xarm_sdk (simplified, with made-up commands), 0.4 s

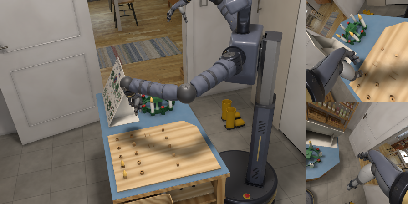R 481 -166 481, 0 0 -100, 100 0 0, 96, tips 15 -12 123, 21 106 124, 4 106 125, -13 107 122, -28 104 102. L 529 444 170, -4 20 -98, -15 97 20, 28, tips 15 -25 124, 24 -68 125, 6 -68 125, -10 -40 66, -22 -39 59. Base. Camera -154 1746 1161, 35 -77 -54, -93 -36 -8
right.set_servo_cartesian([481.1, -166.3, 480.6, -180.0, 0.0, 90.0])
right.set_gripper_position(850)
right.move_thumb(14.9, -12.0, 123.1)
right.move_index(21.1, 105.6, 124.2)
right.move_middle(4.0, 106.3, 125.3)
right.move_ring(-12.5, 106.7, 121.6)
right.move_little(-28.1, 104.4, 102.2)
left.set_servo_cartesian([528.6, 443.6, 170.2, 168.2, -0.5, -171.0])
left.set_gripper_position(249)
left.move_thumb(14.9, -25.1, 124.4)
left.move_index(23.5, -68.3, 125.2)
left.move_middle(6.3, -68.2, 125.3)
left.move_ring(-9.8, -40.3, 65.8)
left.move_little(-21.7, -39.4, 59.2)
base.move(0.0, 0.0, 0.0)

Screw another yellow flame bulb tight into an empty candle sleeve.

right.set_servo_cartesian([481.2, -166.6, 480.5, -180.0, 0.0, 90.0])
left.set_servo_cartesian([532.6, 502.1, 166.5, 170.8, 0.0, -142.7])
left.move_thumb(14.8, -25.2, 124.4)
left.move_index(23.5, -68.2, 125.2)
left.move_middle(6.3, -68.7, 125.0)
left.move_ring(-9.8, -39.9, 65.3)
left.move_little(-21.5, -39.4, 59.2)
base.move(-0.2, 0.0, 0.0)
